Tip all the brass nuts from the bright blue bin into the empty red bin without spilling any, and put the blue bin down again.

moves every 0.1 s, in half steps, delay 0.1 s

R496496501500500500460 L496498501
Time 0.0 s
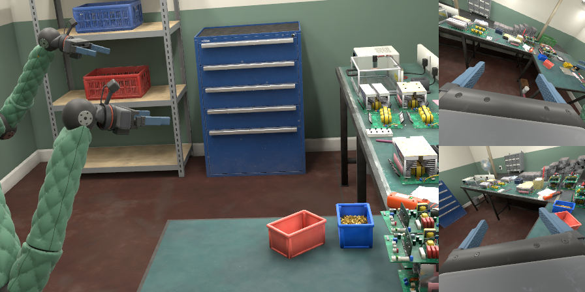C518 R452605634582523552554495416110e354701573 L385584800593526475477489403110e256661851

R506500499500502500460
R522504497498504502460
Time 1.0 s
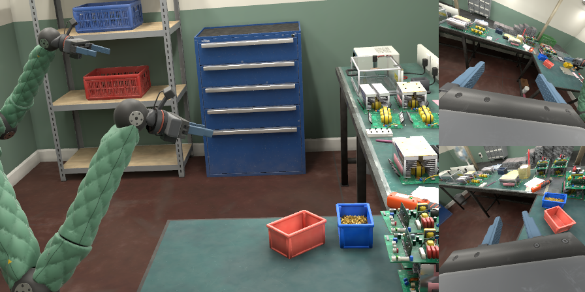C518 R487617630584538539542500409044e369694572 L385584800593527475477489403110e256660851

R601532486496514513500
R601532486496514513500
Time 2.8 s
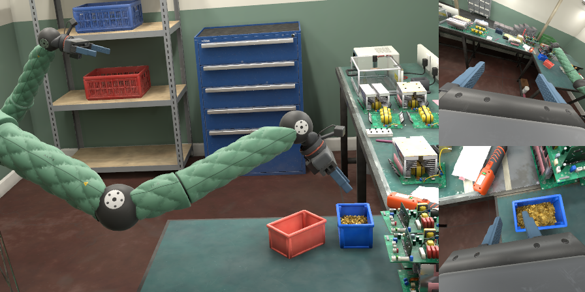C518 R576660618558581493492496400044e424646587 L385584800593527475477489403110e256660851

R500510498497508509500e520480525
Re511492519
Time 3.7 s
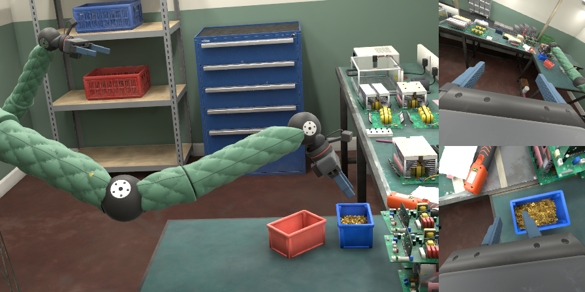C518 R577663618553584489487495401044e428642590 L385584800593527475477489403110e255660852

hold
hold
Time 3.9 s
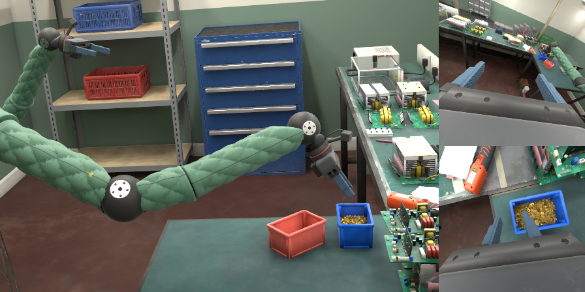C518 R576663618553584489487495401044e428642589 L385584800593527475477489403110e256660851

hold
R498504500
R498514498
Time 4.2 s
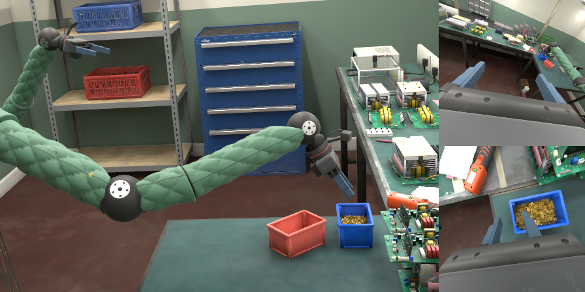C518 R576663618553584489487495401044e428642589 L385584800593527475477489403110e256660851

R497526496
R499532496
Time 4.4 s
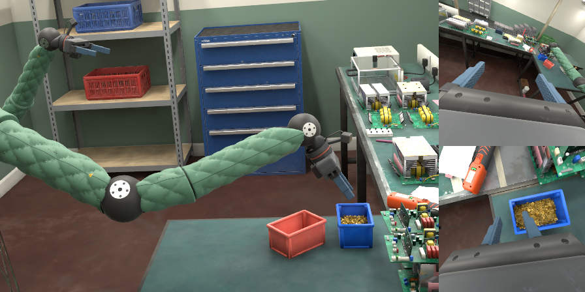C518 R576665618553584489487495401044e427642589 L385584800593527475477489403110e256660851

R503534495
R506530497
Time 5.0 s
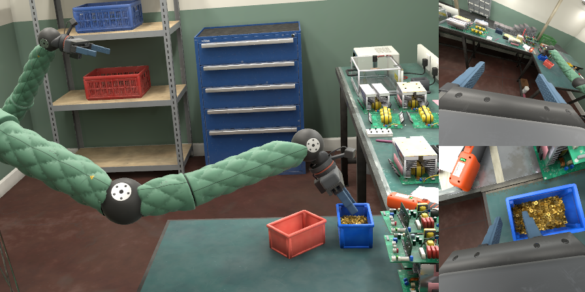C518 R579675617553584489487495401044e427644591 L385584800593527475477489403110e256660851

Re510494515
R498496500
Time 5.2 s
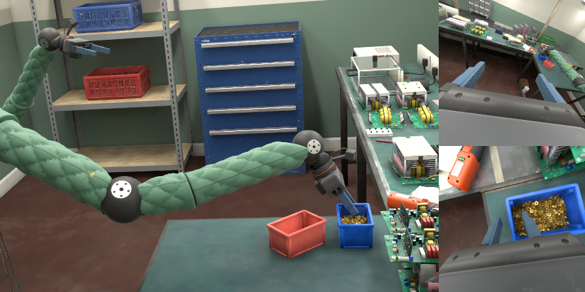C518 R579675617553584489487494401044e428642590 L385584800593527475477489403110e256660851

hold
R498496500502500500460
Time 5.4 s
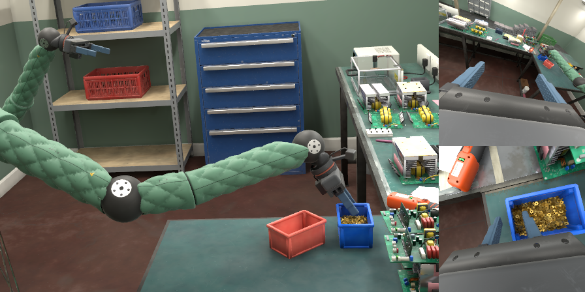C518 R579675616553584488487494401044e428642590 L385584800593527475477489403110e256660851

R496494499502500498460
R496494499500500498460
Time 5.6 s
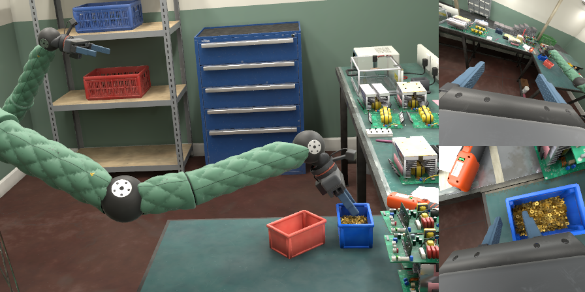C518 R579676617553584489487495401041e428642590 L385584800593527475477489403110e256660851

hold
hold
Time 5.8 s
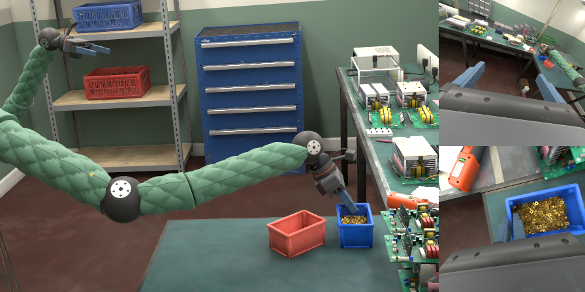C518 R579675616554583489487495401003e427642589 L385584800593527475477489403110e256660851

hold
hold
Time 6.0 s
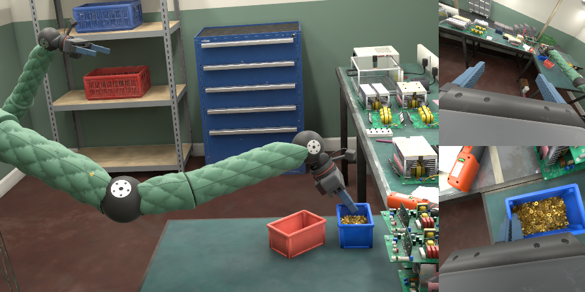C518 R579675616554583488487494401003e427642589 L385584800593527475477489403110e256660851

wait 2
R494494503502496500500
R493494505502492500500
R487494510502484500500
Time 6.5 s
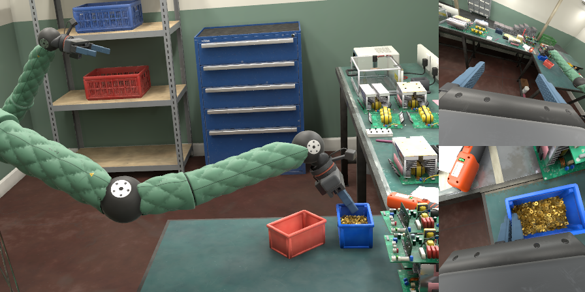C518 R579675616554583488487494401003e427642589 L385584800593527475477489403110e256660851

R484494515502476500500
R479494519502470500500
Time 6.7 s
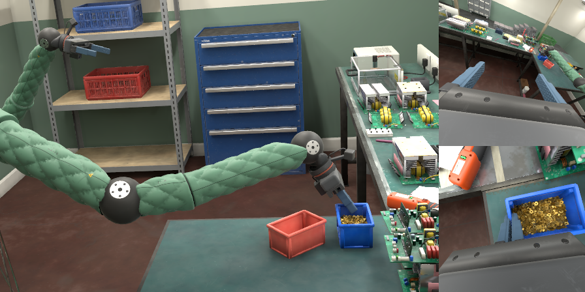C518 R578675617554583490491494401003e427642588 L385584800593527475477489403110e256660852

R477494522502468500500 L496498501
R475494522502466500500
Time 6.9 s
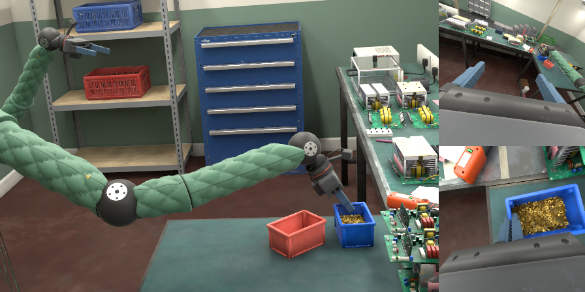C518 R576675618555583496501494400003e425643585 L385584800593527475477489403110e256660851

R477494520502468500500
R478494518502470500500
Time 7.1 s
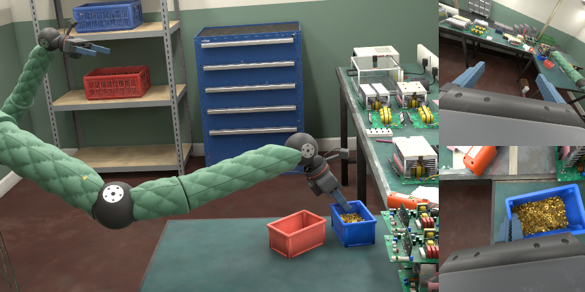C518 R574675620555583502513494401003e423643581 L385584800593527475477489403110e255660851

R480494513502474502500
R485494510502482502500
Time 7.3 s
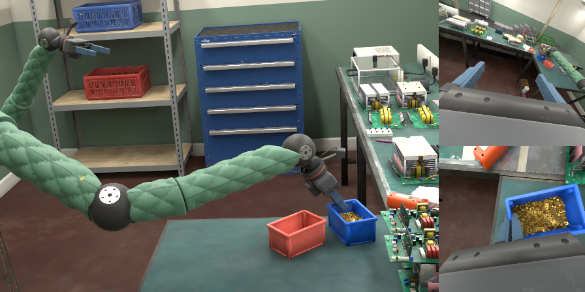C518 R572675622555583509524494403003e422642579 L385584800593527475477489403110e255660851

R487494508502486502500
hold
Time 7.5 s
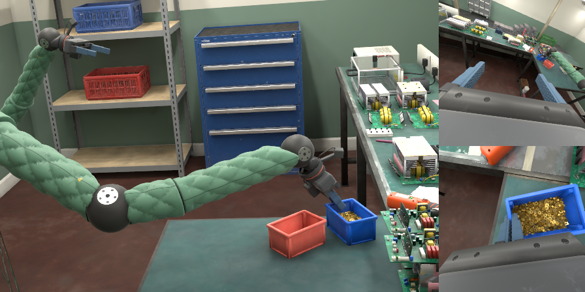C518 R571675623554583512530494405003e421642577 L385584800593527475477489403110e256660851

hold
hold
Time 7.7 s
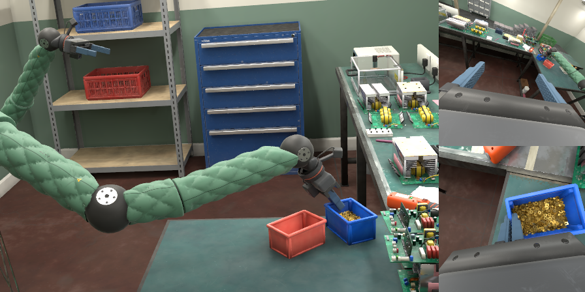C518 R571675623554583513532494406003e421642577 L385584800593527475477489403110e256660851

hold
hold
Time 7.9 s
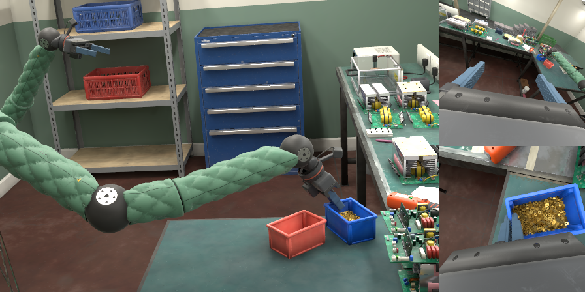C518 R570675623554583513533494406003e421642577 L385584800593527475477489403110e256660851

hold
R496494501500500500500
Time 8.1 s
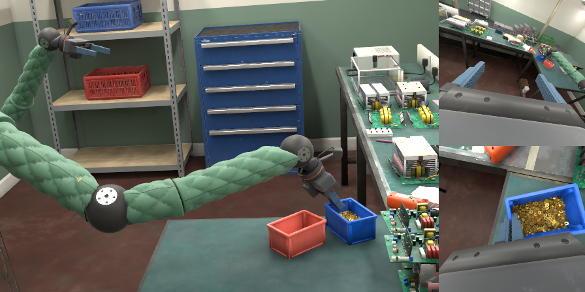C518 R570675623554583513533494406003e421642577 L385584800593527475477489403110e256660851

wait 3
R496494501500500500527
hold
hold
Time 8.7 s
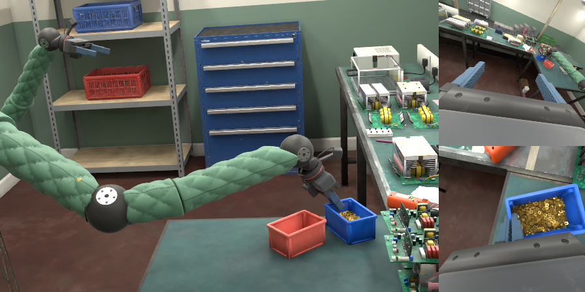C518 R570675623554583513533494406003e421642577 L385584800593527475477489403110e256660851

hold
R498496498
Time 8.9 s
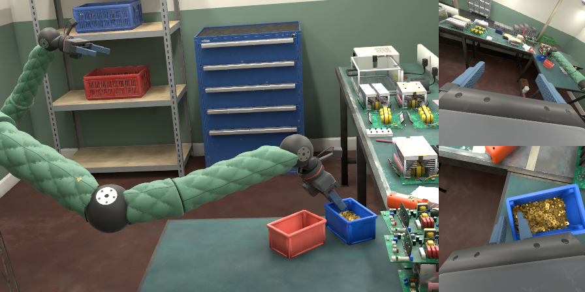C518 R570675624554583513533494406030e421642577 L385584800593527475477489403110e256660851

L496496501
R498494498500500500540
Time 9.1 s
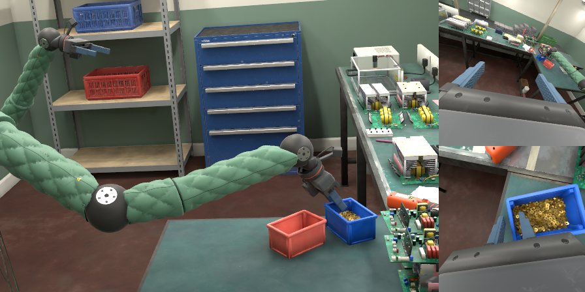C518 R570675624553583513533494406030e421642577 L385584800593527475477489403110e256660851

R496480501502498500540
R496464501502500500540 L496498501
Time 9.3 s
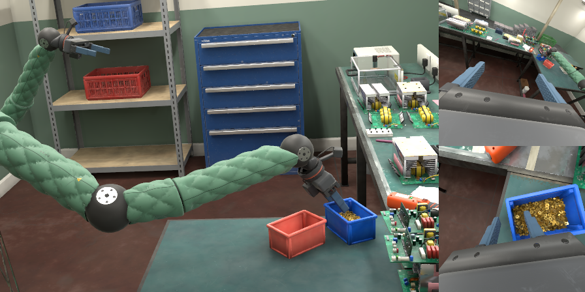C518 R570675624553583514533494406062e421642577 L385584800593527475477489403110e256660852

R498450498502502500540
R498446498500508498500
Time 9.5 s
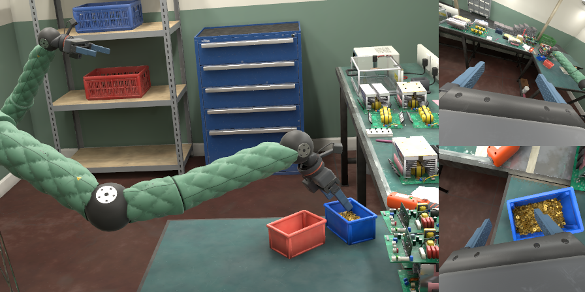C518 R570671624553583514533495406101e421641576 L385584800593527475477489403110e256660852

R499456496501516496500
R499474496503524493500
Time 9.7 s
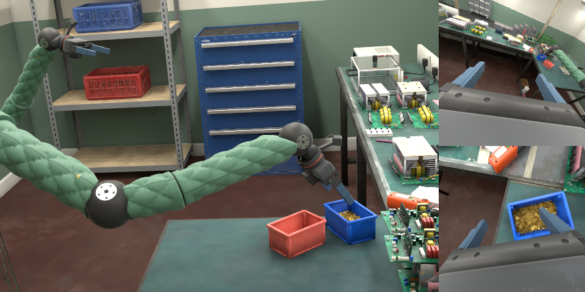C518 R571666623555583512529495405110e422639576 L385584800593527475477489403110e255660852

R501486496503530493500
R501492496501534492500
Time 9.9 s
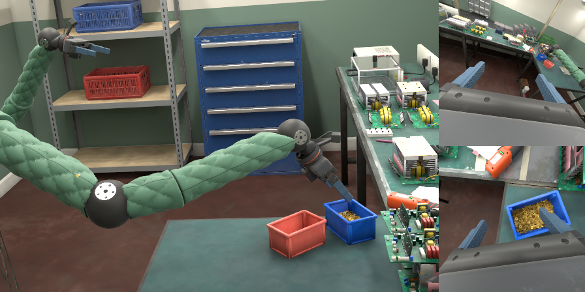C518 R571664623558581508520496402110e422639575 L385584800593527475477489403110e255660851

R501494494501534492500
R499494492501536492500
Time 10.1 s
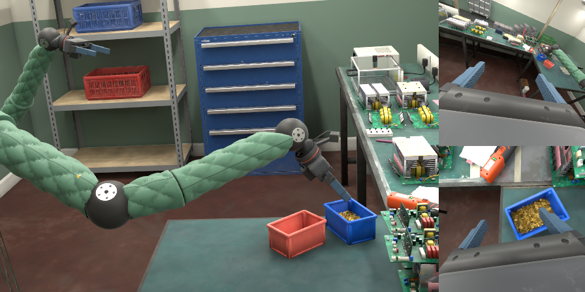C518 R571664622560580501507496400110e422639576 L385584800593527475477489403110e255660851

R499492494500536490500
R501494494498534490500e512522537
